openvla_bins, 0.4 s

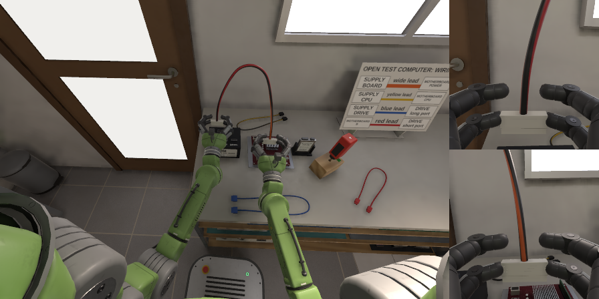R 172 -48 686, 9 -88 47, 100 7 -5, 31, tips 18 -23 130, 18 23 130, -18 31 132, -18 -31 132. L -31 -129 742, 9 -88 48, 100 7 -5, 31, tips 18 23 131, 18 -24 130, -18 -32 132, -18 31 132. Base. Camera 1587, 0 -58 -81

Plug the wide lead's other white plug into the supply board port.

128 128 128 128 128 128 62 128 128 128 128 128 128 128 128 128 128 128 128 128 128 128 128 128 128 63 128 128 128 128 128 128 128 128 128 128 128 128 130 116 132
